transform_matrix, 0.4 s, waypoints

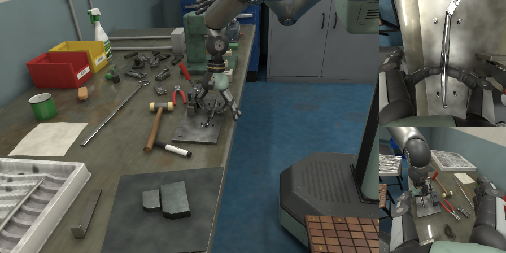R 542 14 300, 40 88 -26, 90 -32 30, 126, tips 0 -75 145, 23 74 147, 0 74 147, -23 74 147. L 527 239 14, 6 24 -97, 100 -8 4, 9, tips 0 17 129, 23 -82 143, 0 -9 131, -23 -88 141. Camera 341 1157 559, 25 -81 -53, -97 -23 -10
right matrix: -0.175 0.899 0.402 0.542 0.356 -0.324 0.877 0.014 0.918 0.296 -0.263 0.300; gripper: 0.126; thumb: 0.000 -0.075 0.145; index: 0.023 0.074 0.147; middle: 0.000 0.074 0.147; ring: -0.023 0.074 0.147
left matrix: 0.066 0.996 0.058 0.527 0.966 -0.079 0.244 0.239 0.248 0.040 -0.968 0.014; gripper: 0.009; thumb: 0.000 0.017 0.129; index: 0.023 -0.082 0.143; middle: 0.000 -0.009 0.131; ring: -0.023 -0.088 0.141

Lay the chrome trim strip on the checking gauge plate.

right matrix: -0.176 0.898 0.403 0.542 0.356 -0.324 0.877 0.014 0.918 0.297 -0.263 0.300
left matrix: 0.066 0.996 0.059 0.527 0.966 -0.079 0.245 0.239 0.248 0.041 -0.968 0.014; gripper: 0.010; thumb: 0.000 0.018 0.129; middle: 0.000 -0.010 0.131; ring: -0.023 -0.089 0.140
